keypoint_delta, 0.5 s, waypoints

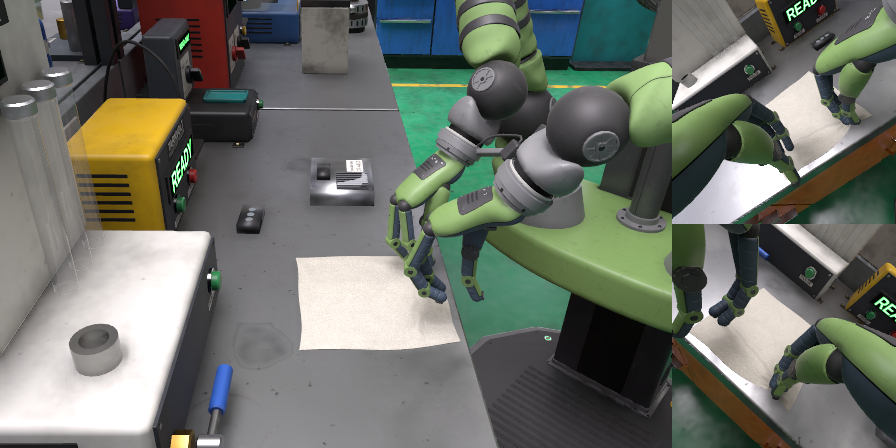R 133 481 714, 7 100 -5, -95 5 -30, 0, tips 15 33 146, 23 41 144, 6 44 144. L 157 444 592, 6 100 6, 99 -5 -12, 29, tips 15 -19 147, 23 -63 144, 6 -63 144. Camera 503, 1 51 86, 100 -2 0

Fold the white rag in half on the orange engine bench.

R500500500505501502496501499t501513499i497493496m500495498 L497525505497500499506499499t500499500i500502500m500501500
